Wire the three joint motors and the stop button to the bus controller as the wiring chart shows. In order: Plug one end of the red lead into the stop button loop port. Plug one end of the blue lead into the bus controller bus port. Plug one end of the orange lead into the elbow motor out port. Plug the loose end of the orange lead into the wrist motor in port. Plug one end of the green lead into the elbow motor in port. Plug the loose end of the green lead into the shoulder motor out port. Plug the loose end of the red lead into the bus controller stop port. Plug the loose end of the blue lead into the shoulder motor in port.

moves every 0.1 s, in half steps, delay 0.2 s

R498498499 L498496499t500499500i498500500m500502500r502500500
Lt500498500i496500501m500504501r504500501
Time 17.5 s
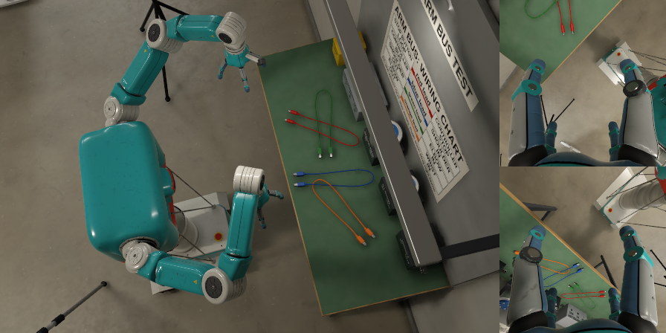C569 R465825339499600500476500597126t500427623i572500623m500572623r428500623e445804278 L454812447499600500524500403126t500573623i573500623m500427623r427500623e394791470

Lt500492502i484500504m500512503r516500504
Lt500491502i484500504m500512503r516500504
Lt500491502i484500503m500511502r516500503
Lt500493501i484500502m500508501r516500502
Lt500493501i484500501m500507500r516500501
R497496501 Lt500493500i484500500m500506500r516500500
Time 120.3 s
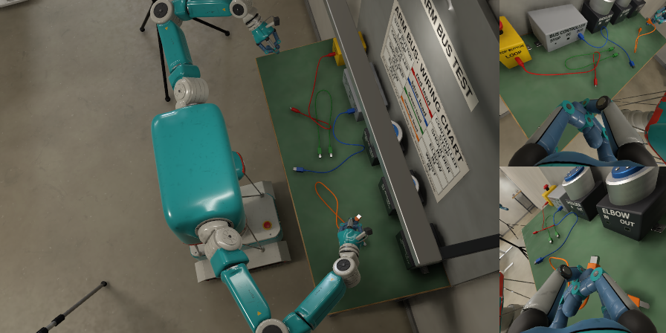C569 R544871336523543587507589455006t500509611i483500574m500529627r513500596e477833244 L482848485554568450518433428021t500494612i483500576m500459623r512500597e382825519

R550542562519532516500
R528522556511520509500t500513484
R512510539505510503500t500513483
R505500519502504501500
Rt500512486
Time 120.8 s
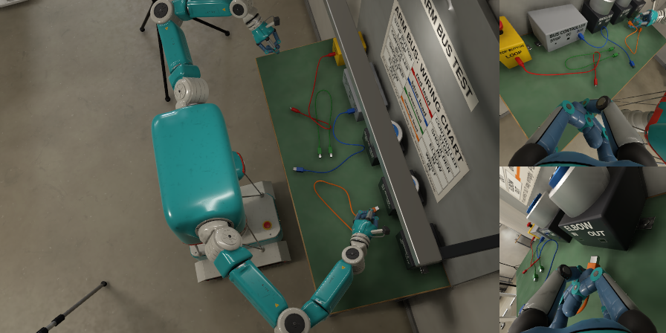C569 R557882349539534586486594469006t500509611i483500574m500529627r513500596e489843252 L482848485554568450518433428021t500494612i483500576m500459623r512500597e382825519

hold
hold
hold
hold
hold
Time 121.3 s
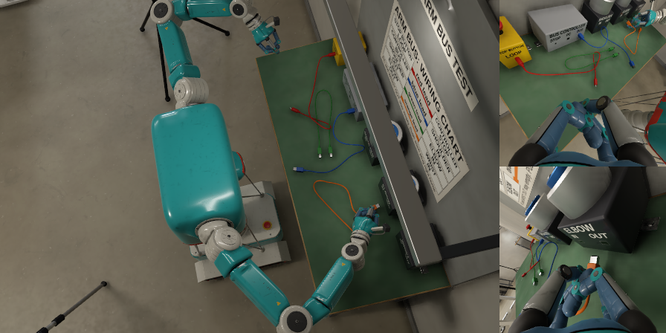C569 R557882349539534585485594469006t500509611i483500574m500529627r513500596e489842252 L482848485554568450518433428021t500494612i483500576m500459623r512500597e382825519

Rt500513485
Rt500513484
hold
Rt500513483
R500498500500504500500
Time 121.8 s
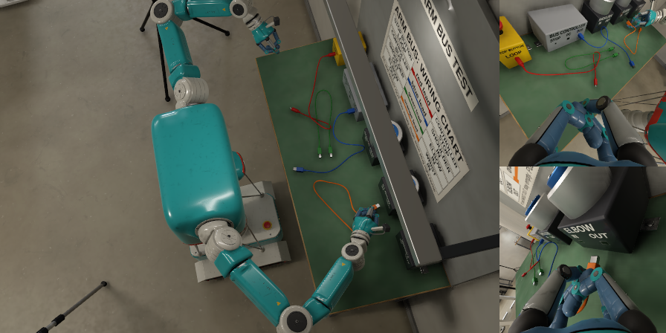C569 R557882349539534585485594469007t500509611i483500574m500529627r513500596e489842252 L482848485554568450518433428021t500494612i483500576m500459623r512500597e382825519

R506496501497512501500t500512486
R511492502496518502500
R515490502496524502500
R515492502495526501500
R513492501495522501500
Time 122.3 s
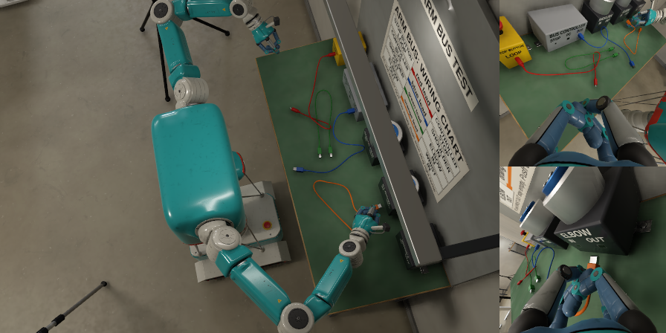C569 R560881350549537579480593469006t500509611i483500574m500529627r513500596e491835255 L482848485554568450518433428021t500494612i483500576m500459623r512500597e382825519

R509494501496516502500
R505498499t500513485
Rt500513484
hold
Rt500513483
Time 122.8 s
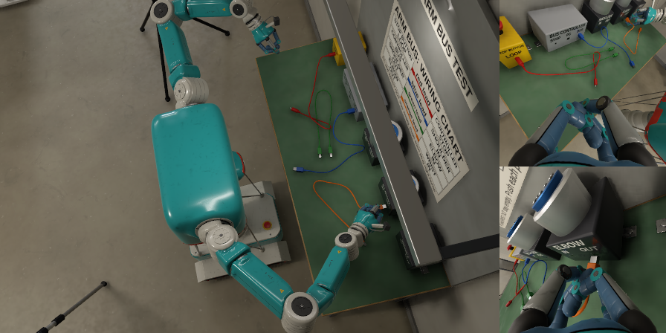C569 R563881350557540572475592469007t500509612i483500574m500529627r513500596e494826259 L482848485554568450518433428021t500494612i483500576m500459623r512500597e382825519

hold
Rt500512486
hold
R499496502497500501500
R500496504494500503500
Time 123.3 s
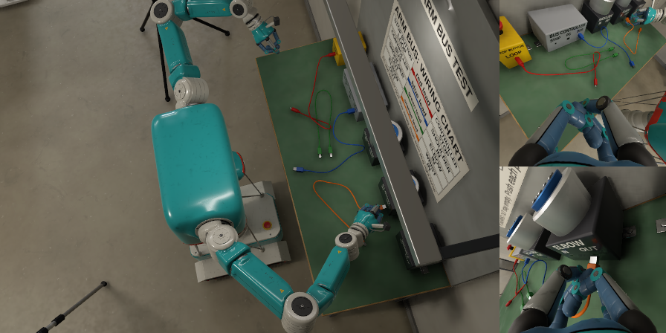C569 R563881350557540572475592469006t500509611i483500574m500529627r513500596e494826259 L482848485554568450518433428021t500494612i483500576m500459623r512500597e382825519

R501496503494500503500
hold
R509496501t500513485
R520496505t500513484
R518496506
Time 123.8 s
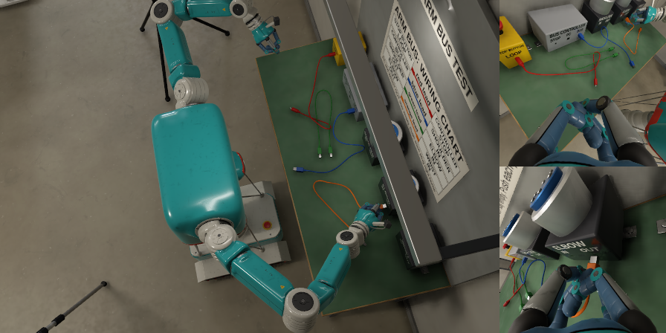C569 R564880350556543570474590466007t500509611i483500574m500529627r513500596e495822262 L482848485554568450518433428021t500494612i483500576m500459623r512500597e382825519

R511498502t500513483
hold
R503496499t500512486
hold
hold
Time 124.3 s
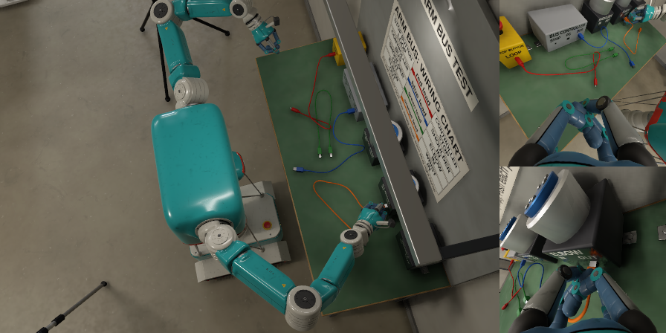C569 R566881351556544570473590465006t500509610i483500574m500529627r513500596e496823263 L482848485554568450518433428021t500494612i483500576m500459623r512500597e382825519

hold
hold
hold
Rt500513485m500512500
Rt500513484
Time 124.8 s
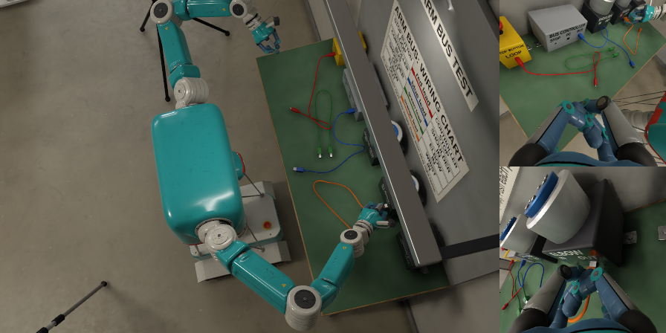C569 R566881351556544570473590465007t500509611i483500574m500529627r513500596e496823263 L482848485554568450518433428021t500494612i483500576m500459623r512500597e382825519

Rm500513500
Rt500513483m500508498
Rm500504498
Rt500512486m500502498
Rm500499498
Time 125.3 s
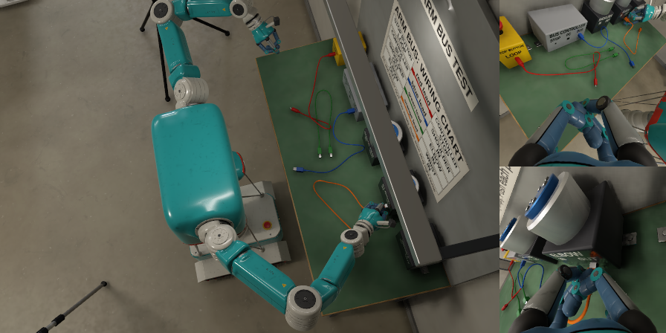C569 R566880351556543570474590466020t500510611i483500574m500542626r513500596e496823263 L482848485554568450518433428021t500494612i483500576m500459623r512500597e382825519

Rt500512485
Rt500513484
Rt500513482m500500499
Rt500514481
Rt500514480
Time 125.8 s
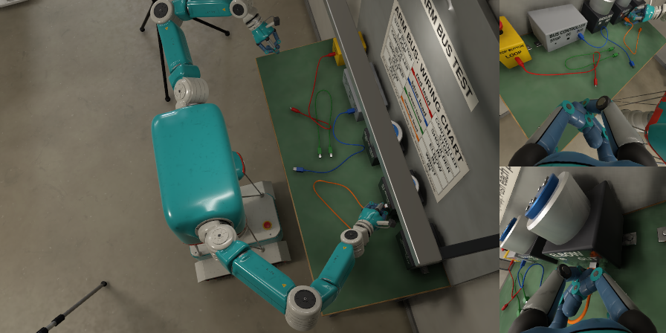C569 R566880351556543570474590466020t500508612i483500574m500541624r513500596e496823263 L482848485554568450518433428021t500494612i483500576m500459623r512500597e382825519

R497496501498498499500t500515479
R484496500486486496500
R470498499472474493500t500514483
R467498497466470491500
R474502497466470491500t500514482
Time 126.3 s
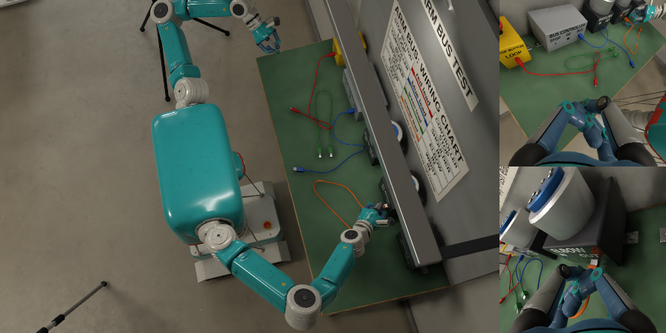C569 R563881351551549571480587454019t500509611i483500574m500542623r513500596e496818264 L482848485554568450518433428021t500494612i483500576m500459623r512500597e382825519

R488504497476478493500t500514481
R503506499486488496500t500514480
R515502502494496499500t500515479
R522498506
R522496506t500514483
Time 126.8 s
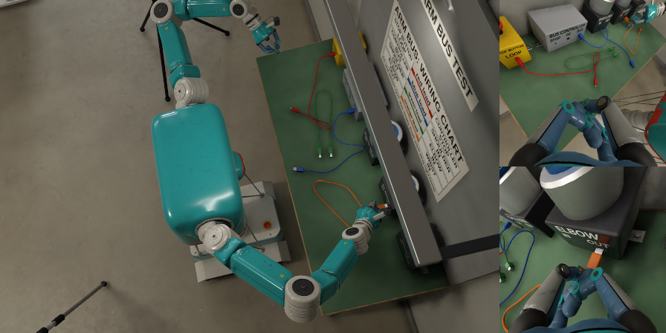C569 R561882351542560568494577436019t500509610i483500574m500542623r513500596e497811269 L482848485554568450518433428021t500494612i483500576m500459623r512500597e382825519

R520496505t500513483
R519496504
Rt500513481
hold
Rt500513483
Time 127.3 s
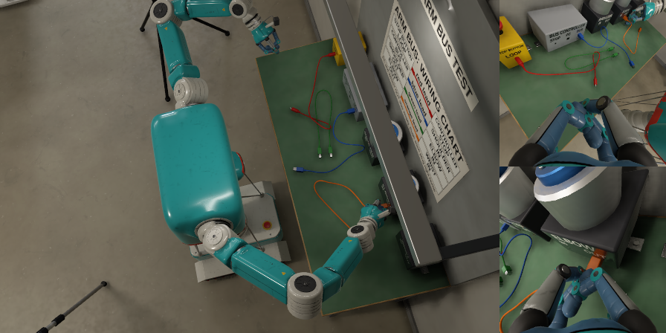C569 R564882352541560568493577436019t500509609i482500574m500542623r513500595e498812271 L482848485554568450518433428021t500494612i483500576m500459623r512500597e382825519

R507498500
R499494495
R490490489t500514482
R485486482t500514481
R485482475503504499500t500513483
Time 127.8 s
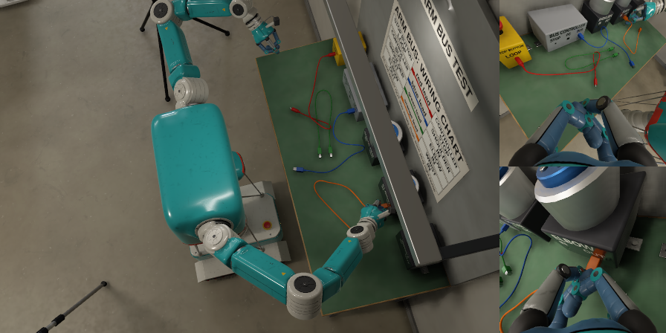C569 R563881351542560568494577436019t500509610i482500574m500542623r513500596e497811269 L482848485554568450518433428021t500494612i483500576m500459623r512500597e382825519

R486480473509516496500
R485480470515530490500
R482478471521544487500t500514481
R480476470527554486500t500514479e477504472
R480476470521560487500t500514480e486516476
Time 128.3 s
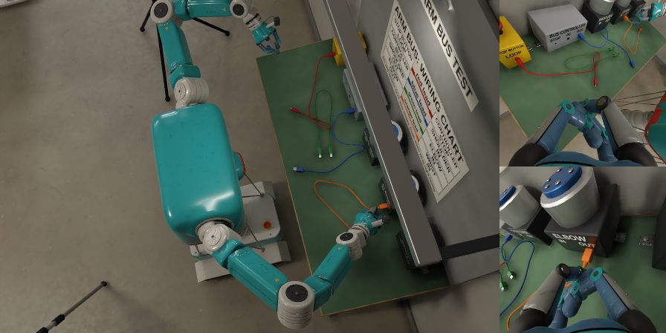C569 R560876343559550563486583447020t500509611i483500574m500542623r513500596e490807263 L482848485554568450518433428021t500494612i483500576m500459623r512500597e382825519

R482480467513566489500t500514482e502516492
R482478471507566492500e518502517
R482478471501566498500
R484476472494566503500
R484474472486564508500t500514480
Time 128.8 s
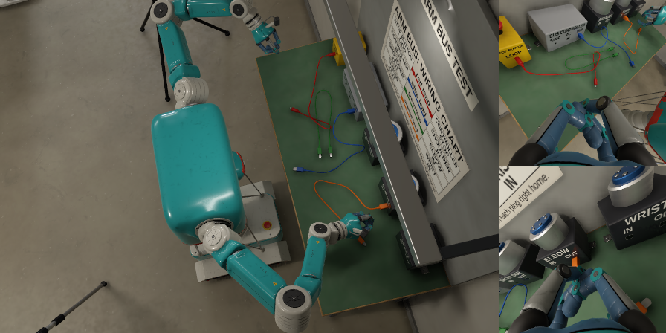C569 R556872335588539529471590469019t500509611i483500574m500542623r513500596e490810262 L482848485554568450518433428021t500494612i483500576m500459623r512500597e382825519

R483476474479560516500
R485474475476554525500t500513483
R483474474473548535500
R481478477469540542500t500514482
R476492490470530547500t500514481
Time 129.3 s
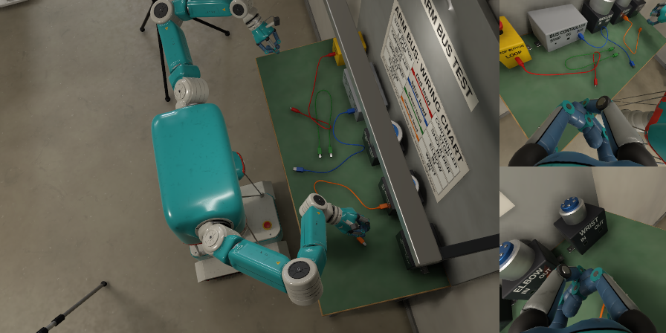C569 R551866325578554468439576477019t500509611i483500574m500542623r513500596e497798281 L482848485554568450518433428021t500494612i483500576m500459623r512500597e382825519

R474504501471524553500t500514479
R480514514474516557500t500514480
R490522524476508560500t500514483e527512569
R497528526480500562500e525516568
R501528526485492561500t500514482e525526556
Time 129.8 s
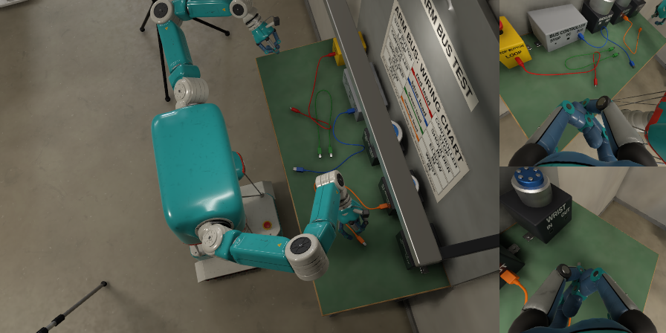C569 R545868326538570440408530476019t500509611i483500574m500542623r513500596e502797297 L482848485554568450518433428021t500494612i483500576m500459623r512500597e382825519

R502528524490482557500t500514481e523532539
R501530522494476550500t500514480
R503530515498480536500
R504526509499488522500t500513483
R503518502498494511500
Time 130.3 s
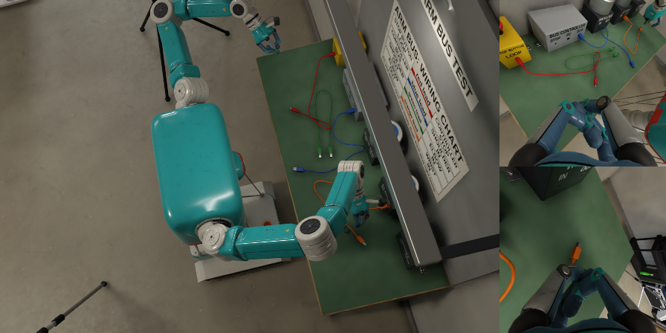C569 R545877332512576436409482462019t500509610i483500574m500542623r513500596e508805308 L482848485554568450518433428021t500494612i483500576m500459623r512500597e382825519

R504510498t500514482
Rt500514481
Rt500514479
Rt500514480
Rt500514483
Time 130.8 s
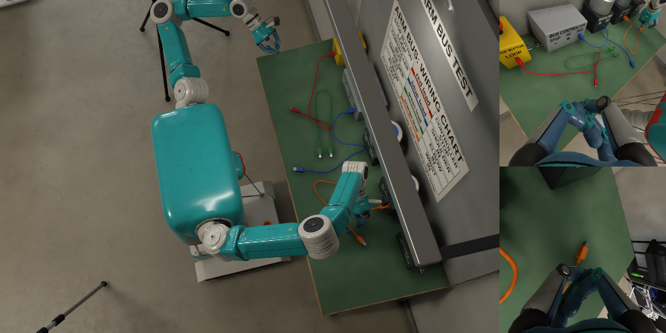C569 R546880332510576436411478459019t500509610i483500574m500542623r513500596e509807309 L482848485554568450518433428021t500494612i483500576m500459623r512500597e382825519

R499498497
R508508491500496500500t500514482
R515518483502492501500t500514481
R516524481503492499500t500514480
R515524483501492498500
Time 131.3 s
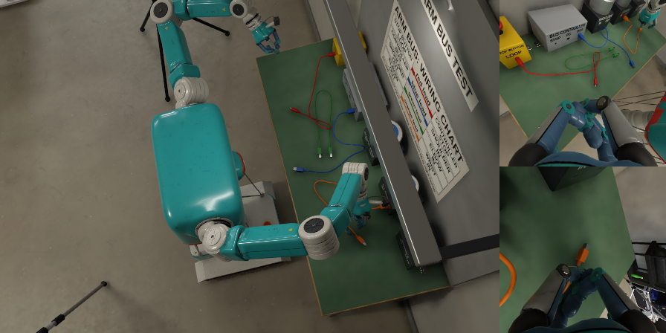C569 R547883331512577437413477457019t500509611i483500574m500542623r513500596e509809307 L482848485554568450518433428021t500494612i483500576m500459623r512500597e382825519

R508514491t500513483
hold
Rt500514482
Rt500514481
Rt500514479
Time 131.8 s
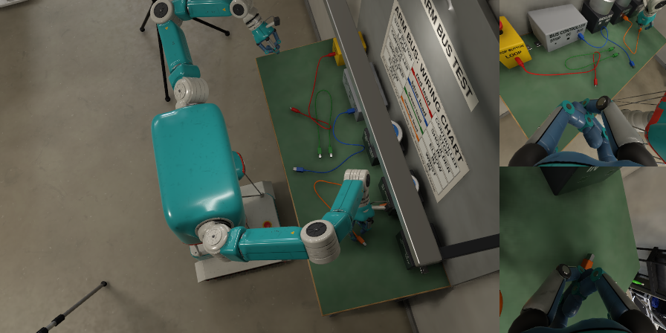C569 R550886328514577438414478454020t500509611i483500574m500542623r513500596e510810306 L482848485554568450518433428021t500494612i483500576m500459623r512500597e382825519

Rt500514480
R499504497t500514483
R501516494t500514483
R502526492499500502500t500514482
R502528497t500514481e505514507
